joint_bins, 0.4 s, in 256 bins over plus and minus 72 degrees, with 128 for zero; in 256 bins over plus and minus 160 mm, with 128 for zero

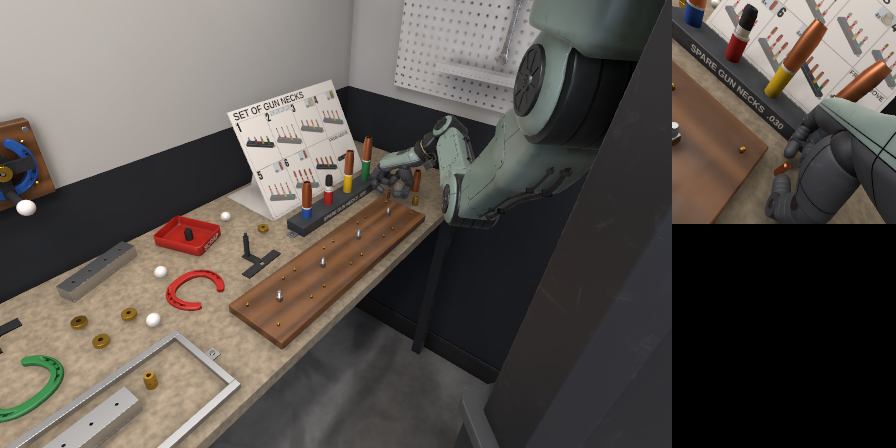R joints 13 37 59 38 -82 -68, 743 -14 13, 2 6 -100, 58 82 6, 13, tips 22 34 128, 23 79 131, 8 52 88, -14 48 79. Torso joints 680. Base. Camera -289 299 644, 81 -13 -57, -12 -99 5

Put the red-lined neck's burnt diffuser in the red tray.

126 129 147 125 114 142 28 128 128 128 128 128 128 128 128 129 128 128 128 128 128 128 128
